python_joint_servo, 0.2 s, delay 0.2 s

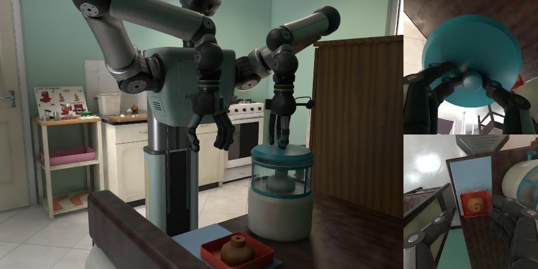R joints 131 36 -114 130 -70 26 92, 406 -147 1054, 0 0 -100, 0 100 0, 60, tips 0 -40 145, 23 40 146, 0 38 147, -23 40 146. L joints 127 28 -113 124 -69 24 -30, 424 106 1038, 0 0 -100, 83 -56 0, 25, tips 0 25 145, 23 -36 147, 0 -18 146, -23 -36 147. Torso joints 728. Base. Camera 1180 -646 1252, -84 51 -18, 52 85 0
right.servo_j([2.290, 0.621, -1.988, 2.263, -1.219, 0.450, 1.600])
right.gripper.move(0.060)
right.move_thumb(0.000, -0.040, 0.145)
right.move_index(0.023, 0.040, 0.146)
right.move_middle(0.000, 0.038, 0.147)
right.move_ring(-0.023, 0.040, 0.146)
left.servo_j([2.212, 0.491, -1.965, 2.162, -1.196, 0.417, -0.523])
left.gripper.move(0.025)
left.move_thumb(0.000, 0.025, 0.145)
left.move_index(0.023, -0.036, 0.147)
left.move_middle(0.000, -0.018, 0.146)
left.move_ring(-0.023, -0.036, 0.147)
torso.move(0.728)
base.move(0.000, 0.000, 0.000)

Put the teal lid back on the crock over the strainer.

right.move_index(0.023, 0.041, 0.146)
right.move_ring(-0.023, 0.041, 0.146)
left.servo_j([2.186, 0.489, -1.978, 2.164, -1.187, 0.384, -0.522])
left.gripper.move(0.011)
left.move_thumb(0.000, 0.018, 0.142)
left.move_middle(0.000, -0.010, 0.143)
left.move_ring(-0.023, -0.035, 0.147)
